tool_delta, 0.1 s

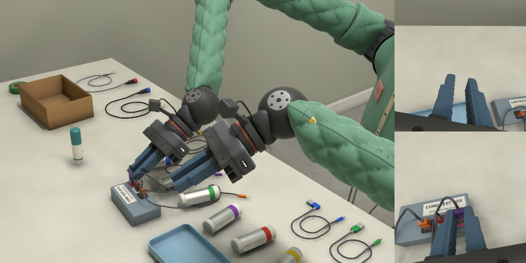R -125 595 869, -69 58 -43, -54 -1 84, 12. L -20 464 655, -83 52 -22, -26 0 97, 16. Camera 651, 1 49 87, 100 -2 0

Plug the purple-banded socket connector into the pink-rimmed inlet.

R501499500500499500488 L500500500
